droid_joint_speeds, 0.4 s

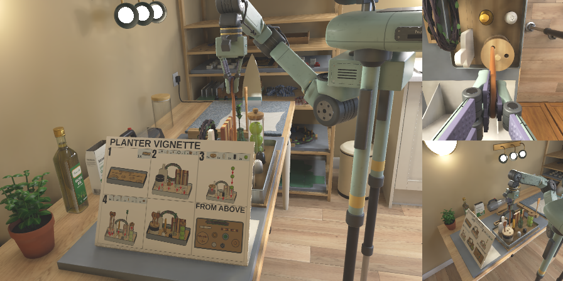R joints 22 121 -53 106 -47 106 -7, 463 257 375, -3 8 -100, -94 -34 0, 5. Torso joints 617. Base. Camera -116 1152 625, 56 -74 -37, -81 -58 -7

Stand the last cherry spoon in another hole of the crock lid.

[-0.04, 0.01, -0.05, 0.00, -0.01, -0.03, 0.01, 1.00, 0.000, 0.000, 0.000, 0.000]
